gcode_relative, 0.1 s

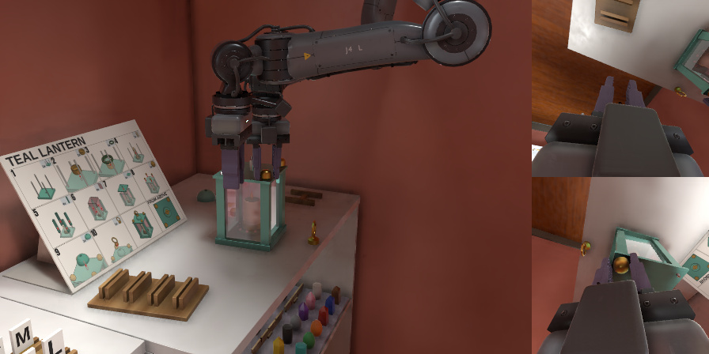R 238 60 188, 1 0 -100, 86 51 1, 32. L 201 290 244, 0 0 -100, 22 -98 0, 24. Base. Camera -208 1074 522, 39 -87 -30, -91 -40 0

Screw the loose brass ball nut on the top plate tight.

T1 G91 G1 X-0.1 Y0.4 Z0.0 A0.0 B0.0 C12.7 S32.2
